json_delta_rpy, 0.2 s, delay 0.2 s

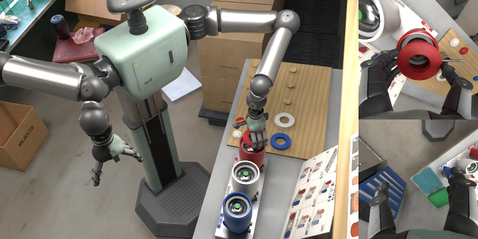R 383 -351 1368, -1 0 -100, 0 100 0, 126, tips 0 -75 145, 23 74 147, 0 74 147, -23 74 147. L 424 224 1034, 0 0 -100, -91 42 0, 92, tips 0 57 145, 23 -46 147, 0 -52 147, -23 -47 146. Base. Camera 1053 -483 2300, -56 32 -76, 62 78 -12

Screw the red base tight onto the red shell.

{"left": {"position": {"x": 0.1, "y": -0.3, "z": -0.9}, "grip": 0.61}}
